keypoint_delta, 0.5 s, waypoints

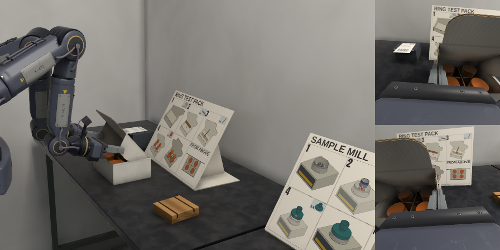R -224 464 1372, 81 26 53, 55 -2 -83, 2. L -324 464 1530, 83 25 50, 51 2 -86, 2. Base. Camera 587, 1 26 97, 100 -2 0

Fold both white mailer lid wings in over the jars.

R498507497488494521514492483 L497507499500494504504494497 B500499500
